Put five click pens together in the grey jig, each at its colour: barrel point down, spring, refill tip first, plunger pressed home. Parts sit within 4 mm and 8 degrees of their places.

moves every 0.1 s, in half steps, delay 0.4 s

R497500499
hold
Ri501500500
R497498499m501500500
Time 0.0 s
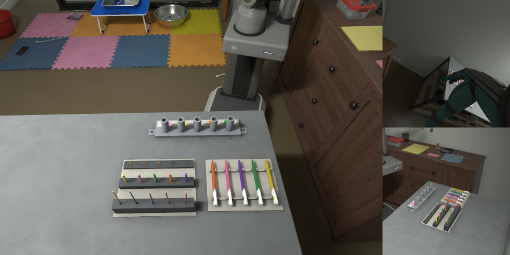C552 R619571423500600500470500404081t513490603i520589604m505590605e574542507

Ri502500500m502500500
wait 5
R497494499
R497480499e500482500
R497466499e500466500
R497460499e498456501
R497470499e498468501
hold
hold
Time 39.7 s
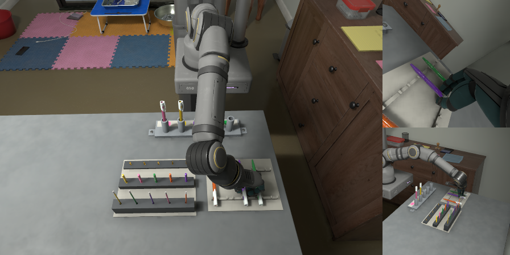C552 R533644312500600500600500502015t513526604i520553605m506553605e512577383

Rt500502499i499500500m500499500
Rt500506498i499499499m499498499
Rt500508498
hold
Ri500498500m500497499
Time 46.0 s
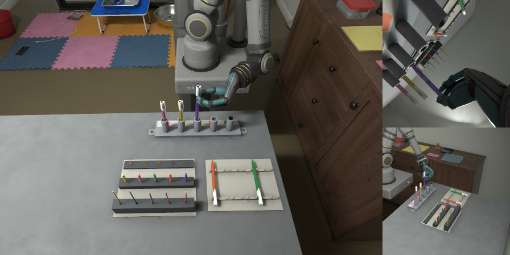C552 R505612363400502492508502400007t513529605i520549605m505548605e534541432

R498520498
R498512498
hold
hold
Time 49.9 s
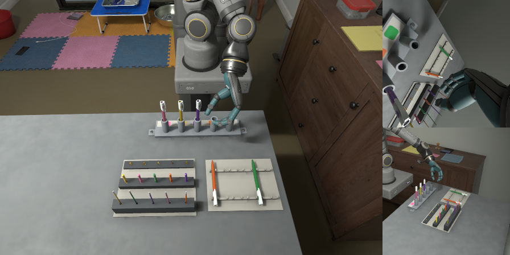C552 R513614347429562465563533430020t512523605i520555605m506555605e497535441

R494514473514488488500
R493518469518484485500
R494522458521480481500
R495526450525476476500
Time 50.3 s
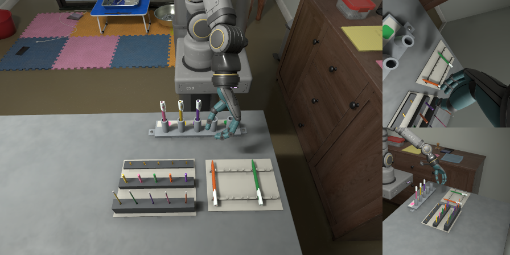C552 R513618339443574465576532443020t512523605i520555605m506555605e501535435

R494528446526476474500
R494528446528474474500
R496528446527474476500
R496528446527474476500
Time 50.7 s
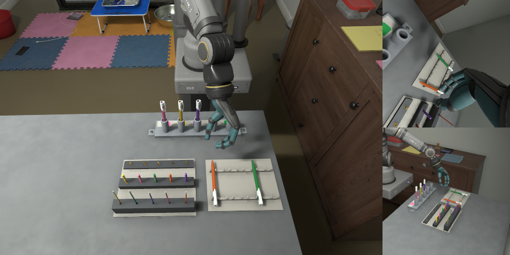C552 R513621334454583468584529454020t512523605i520555605m506555605e486541425

R498530448526474474500
R497534450526476474500
R499540452526476474500
R500540460523478478500
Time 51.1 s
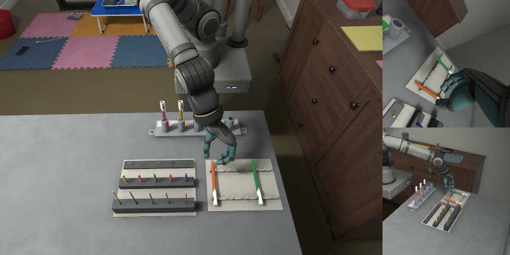C552 R512626324472593478594521473020t512523605i520555605m506555605e471558409

R501534467520482483500
R501522480512488488500
hold
R497502496
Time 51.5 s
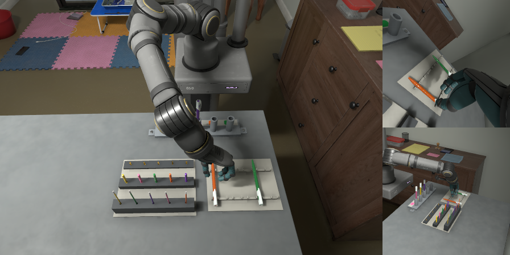C552 R513632316491599491599508491020t512523605i520555605m506555605e472577394

hold
hold
hold
hold
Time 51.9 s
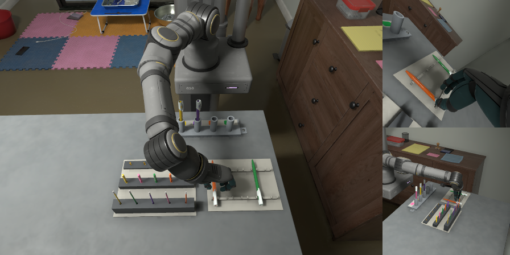C552 R514638312500600500600500501020t512523605i520555605m506555605e481588386

hold
R500498502
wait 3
R500512500t500503499i500498500m500498500
R500526500t501506499i500499500
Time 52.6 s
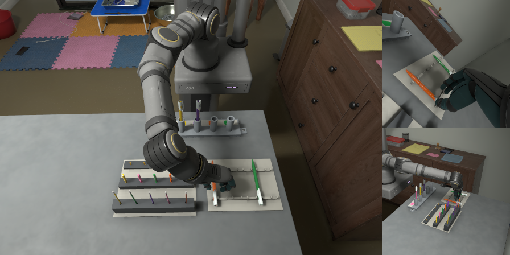C552 R513637312500600500600500501020t512523605i520555605m506555605e481588386

R500536500500498500500t500502500
R500536500t500503500
R500524500t500504499i500498500m500498499
R500512500t500499500i500499500m500499500
hold
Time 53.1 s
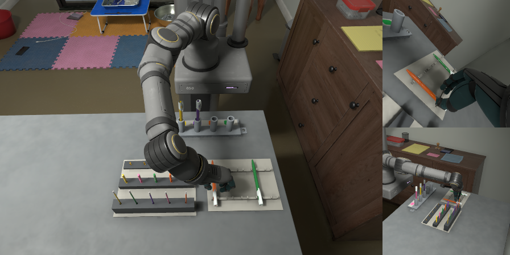C552 R514639312500600500600500501017t513525604i520554605m506554605e480589386

hold
hold
Rt500502500i500498500m500498500
Rt500505500i500496500m500495500
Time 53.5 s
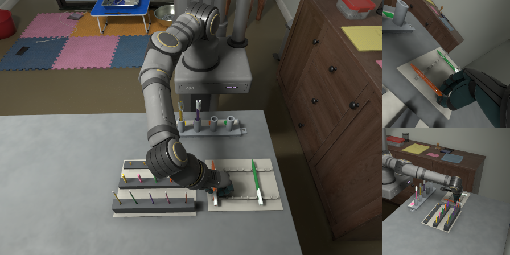C552 R514644312500600500600500502012t513528604i520553605m505553605e480591385

Ri500496500
Rt500505500i500496500m500495500
Rt500499500i500495500m500499500
Ri500497500
Rt500506498i499499499m500497498
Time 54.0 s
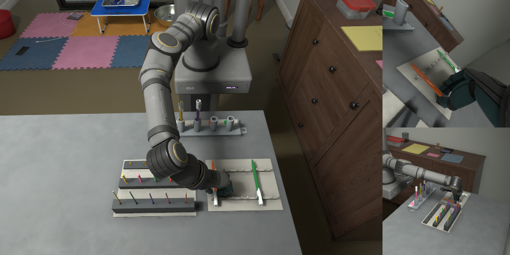C552 R514645312500600500600500502010t513528605i520551605m506550605e480591385

Rt501509498
hold
Rt501506498
Ri500498500m499497499
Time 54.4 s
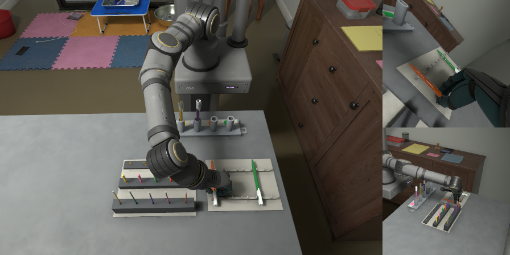C552 R514644312500600500600500502009t513527605i520548606m506549606e480591385

hold
Rt500505499
hold
R498496500
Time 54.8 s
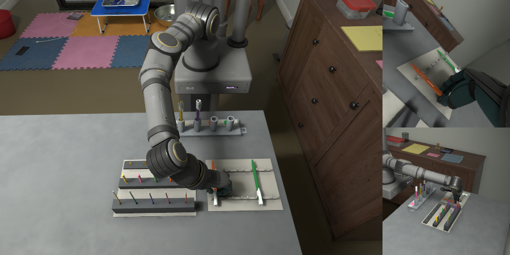C552 R514644312500600500600500502007t513529604i520549605m506549605e480591385

R498482500498502502500
R500464502495506505500
R501448510487510510500
R503442522480516513500e453418549
R503446534476518518500
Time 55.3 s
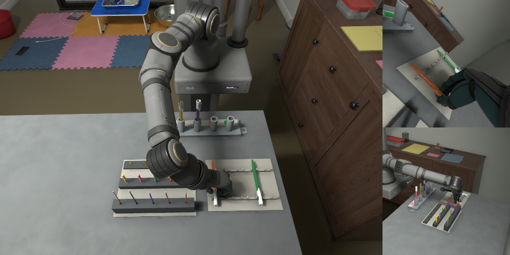C552 R514644312500600500600500502007t513529605i520549605m505549605e480591385

R504454542475522520500
R505458546473522520500
R507458547471522523500
R507458547471522523500
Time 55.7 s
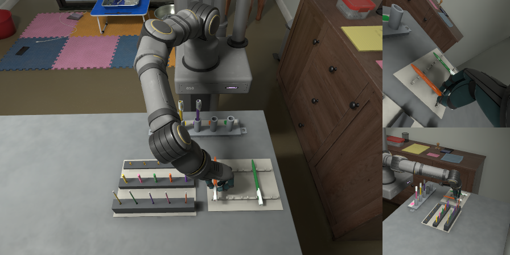C552 R514636313494600493600505496007t513529605i520549605m505548605e475582390

R507460546473522522500
R507462546473522520500
R507460546473522520500
R507460546473522522500
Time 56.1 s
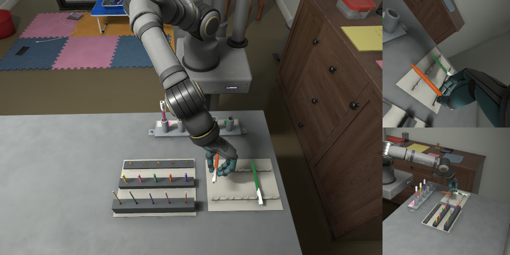C552 R514628320479595478597516480007t513529605i520549605m505548605e470564404

R506460544473522522500
R506464538475520520500
R503474536479518519500e593464567
R503480534481518519500e552482553
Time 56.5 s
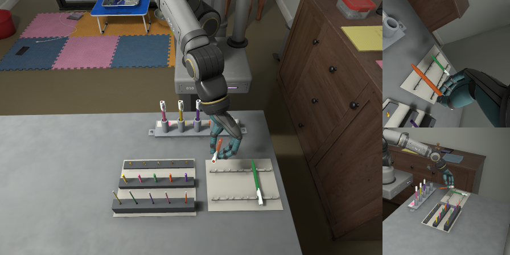C552 R515620328463586466590524463007t513529605i520549605m505548605e478547419

R503482536481518519500
R503478536477520520500
R503478536473522520500
R503480536469522521500
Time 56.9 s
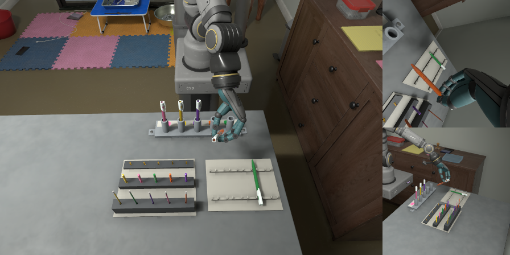C552 R515613335447574458581528448007t513529605i520549605m505548605e497536434

R505484536469522523500
R505488536469522523500
R505492536471524523500
R505494536471524521500
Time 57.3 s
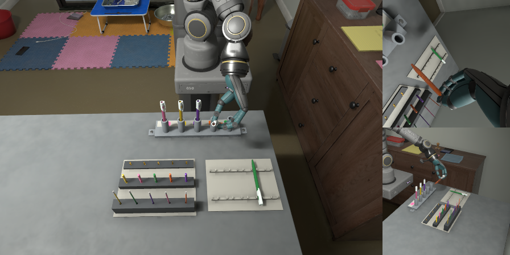C552 R515610342434561457570529435007t513529605i520549605m505548605e499535441

R503496536471524521500
R503498536471522523500
R503498536471522523500
R503498536471522523500
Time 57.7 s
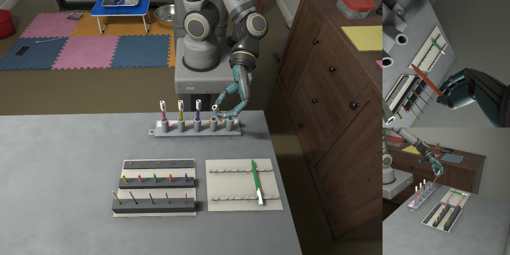C552 R516607349420542457556524421007t513529605i520549605m505548605e501535442

R503502536471522523500
R501506534473522522500
R502510528479518519500
R501512520484514513500
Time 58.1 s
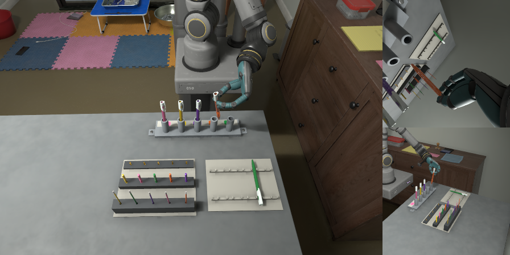C552 R516606355410523463541515410007t513529605i520549605m505548605e510535439

R500510512491510507500
hold
R498500500498502500500
R498500498
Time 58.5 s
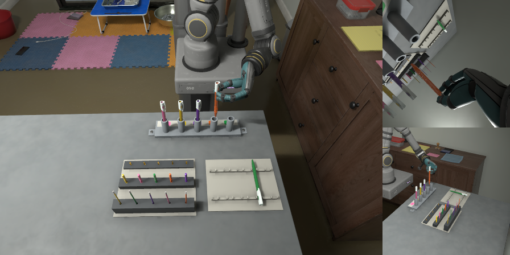C552 R517606362404505473527504404007t513529605i520549605m505548605e523537436

hold
hold
hold
Rt499505499i499497499
